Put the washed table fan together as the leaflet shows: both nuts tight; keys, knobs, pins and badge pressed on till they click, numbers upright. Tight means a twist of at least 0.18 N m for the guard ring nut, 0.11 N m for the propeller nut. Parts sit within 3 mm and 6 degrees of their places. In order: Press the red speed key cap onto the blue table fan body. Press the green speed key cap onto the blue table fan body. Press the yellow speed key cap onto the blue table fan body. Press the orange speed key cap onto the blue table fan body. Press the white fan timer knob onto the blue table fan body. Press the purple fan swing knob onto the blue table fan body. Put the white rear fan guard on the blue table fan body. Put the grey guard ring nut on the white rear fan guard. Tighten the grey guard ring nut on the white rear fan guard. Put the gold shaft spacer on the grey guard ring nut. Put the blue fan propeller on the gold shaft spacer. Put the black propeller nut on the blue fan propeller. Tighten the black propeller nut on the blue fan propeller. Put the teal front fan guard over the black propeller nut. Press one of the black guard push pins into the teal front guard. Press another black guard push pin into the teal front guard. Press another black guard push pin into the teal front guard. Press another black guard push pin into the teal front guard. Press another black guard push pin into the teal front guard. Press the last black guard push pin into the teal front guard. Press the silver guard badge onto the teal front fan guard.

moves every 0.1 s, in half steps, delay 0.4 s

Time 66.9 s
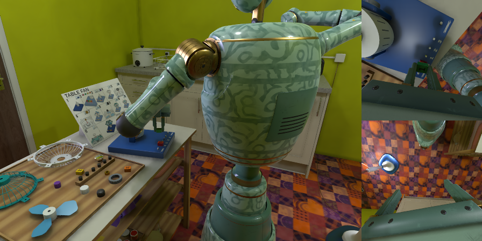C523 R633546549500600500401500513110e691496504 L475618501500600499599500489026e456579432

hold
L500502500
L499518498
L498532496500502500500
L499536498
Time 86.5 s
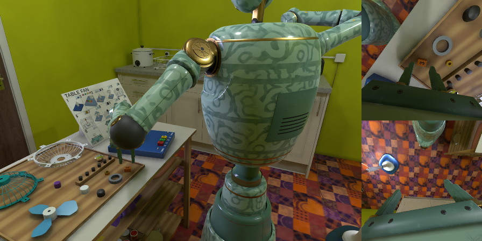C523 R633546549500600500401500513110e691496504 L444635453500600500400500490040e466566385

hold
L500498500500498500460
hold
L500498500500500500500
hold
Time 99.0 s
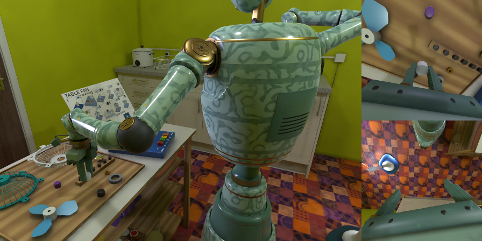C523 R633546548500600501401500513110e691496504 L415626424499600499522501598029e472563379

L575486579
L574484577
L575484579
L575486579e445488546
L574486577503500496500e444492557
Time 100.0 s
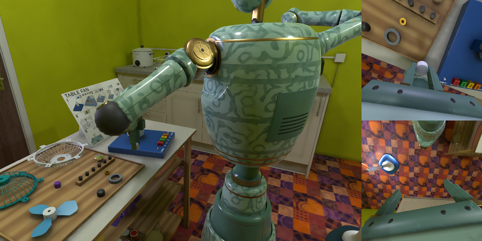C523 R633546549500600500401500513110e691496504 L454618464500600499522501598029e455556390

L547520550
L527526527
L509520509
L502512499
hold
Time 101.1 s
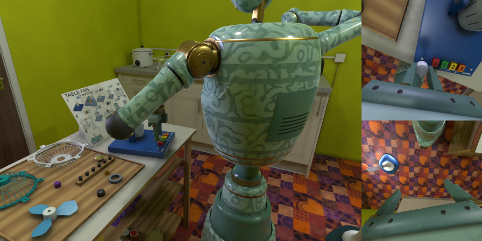C523 R633546549500600500401500513110e691496504 L474620485500600500522500598029e453573416

L500526500
L500524500
L500524500
L500528500
L500518500
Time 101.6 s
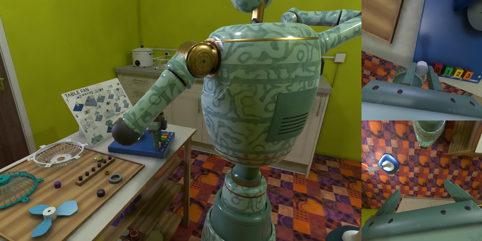C523 R633546549500600500401500513110e691496504 L473630485501600500522500598029e458578414

hold
hold
L500512500500500500500
hold
hold
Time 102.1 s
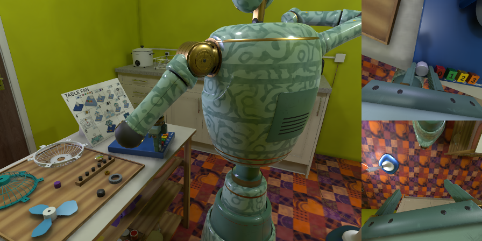C523 R634546548500600501401499513110e691496504 L473634485500600500522500598030e460579414

L500504500
L500496500
L500492500
L500490500
hold
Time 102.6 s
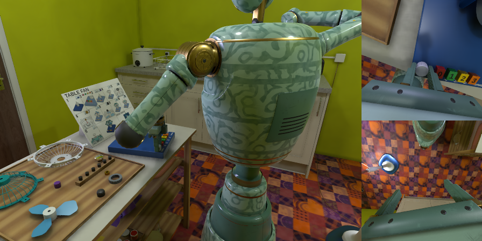C523 R633546548500600500401500513110e691496504 L473634485500600500522500598029e460579414

hold
L500492500
L500496500
hold
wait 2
L500494500500500500512
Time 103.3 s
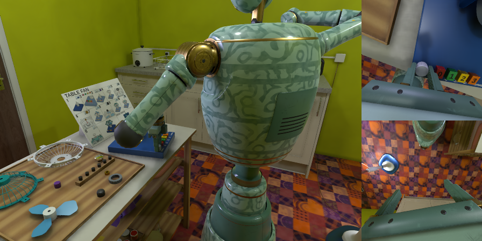C523 R633546549500600500401500513110e691496504 L473634485500600500522500598029e459579414

hold
L500496500
hold
L500490500
L500468500e490490503
L492448493500500500495e477476498
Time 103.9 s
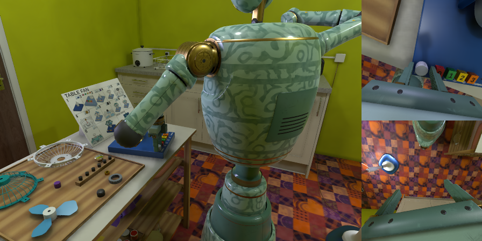C523 R633546549500600500401500513110e691496504 L473633485500600500522500598041e459579414

L475438481e464454487
L449448465e462438465
L424476451e474434444
L411498442e485434434
L407504439e495438436
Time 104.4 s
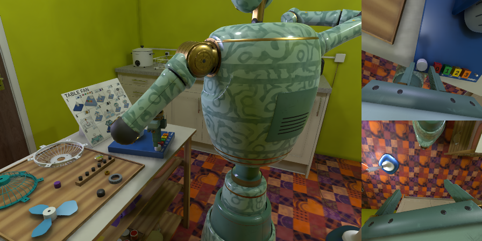C523 R633546549500600500401500513110e691496504 L472625484500600500522500598036e457576414

L407502439e503448443
L407504439e513468451
L404504438e520484459
L406504437e522498469
L407504439e521506479
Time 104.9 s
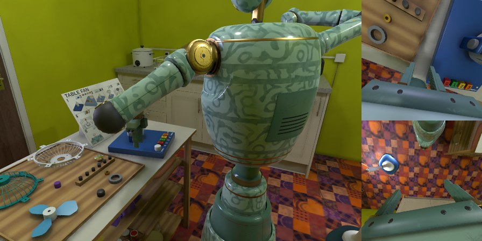C523 R633546549500600500401500513110e691496504 L451621471501600500522499598036e451559400

L407504439e515508486
L404504438497500504500e508506494
L407504439
L408504441
L410504440
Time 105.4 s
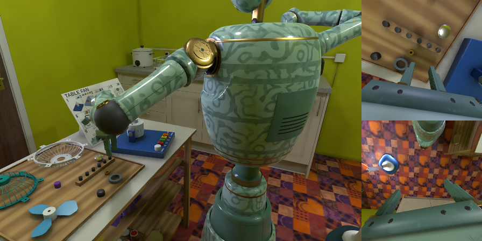C523 R633546549500600500401500513110e691496504 L426621455501600501522499597036e455556390

L407504439
L407504439
L414514445
L430528454
L453534470
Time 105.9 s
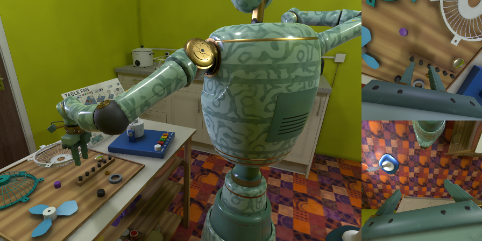C523 R633546549500600500401500513110e691496504 L399622437501600500522499597036e454556391

L479530488
L496520500
L501510502
hold
hold
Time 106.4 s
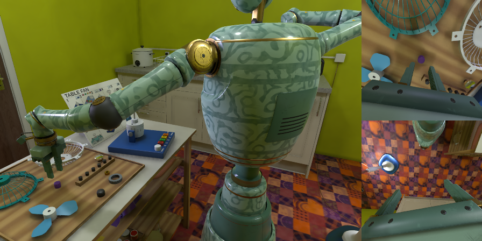C523 R633546549500600500401500513110e691496504 L383628427501600500522499598036e449557401

hold
L502524499
L502546499
L502550499
L500538500
L500522500
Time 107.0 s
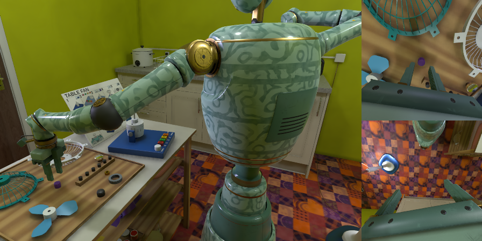C523 R633546549500600500401500513110e691496504 L383630427500600500522500598036e449558402

hold
L500500500
L500500500500500500464
hold
hold
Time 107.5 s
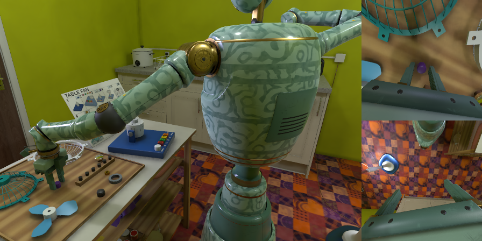C523 R633546549500600500401500513110e691496504 L383640427500600500522500598036e449563406

hold
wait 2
L502476499
L503450501
L517432512
L536430527e510470453
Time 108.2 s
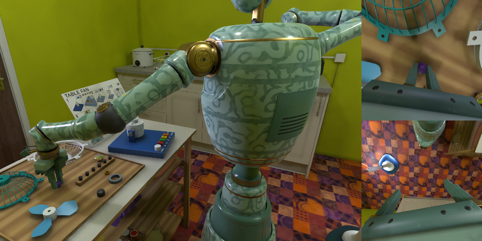C523 R633546549500600500401500513110e691496504 L383640427500600500522500598021e449563406

L559450547
L578476562
L586490569
L589492570
L589492572
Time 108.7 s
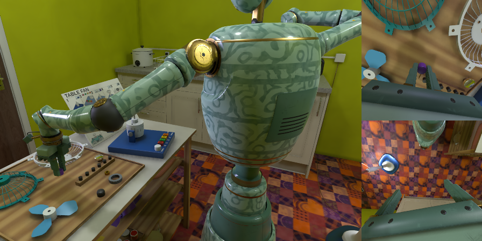C523 R633546548500600500401500513110e691496504 L390625433499600500522500598021e451556396

L589492572
L589492572
L589492572e487496518
L588490572e482498527
L588490572e479500533
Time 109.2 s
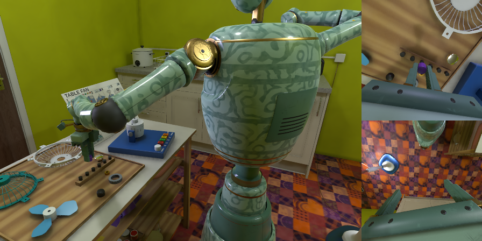C523 R633546548500600500401500513110e691496504 L411623449499600499522501598021e453555392

L588492572e479510542
L589492574e487528549
L585490576e494544559
L583490577e503556568
L579490581e507560577
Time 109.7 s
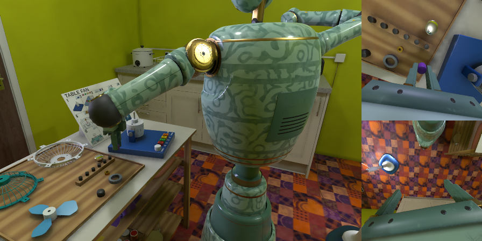C523 R633546549500600500401500513110e691496504 L436621470499600499522501598021e448555400

L576490585e509556589
L570490586e512550595
L564490589e516542599
L562492592502500499500e521534604
L562492592e525526604
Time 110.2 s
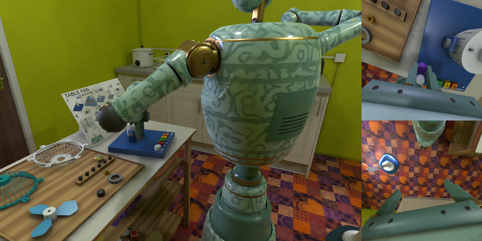C523 R633546549500600501401500513110e691496504 L457619491499600499522501598021e448568419

L562490592e531518603
L559492591e537514600
L553506579e543516581
L542522562
L524528535
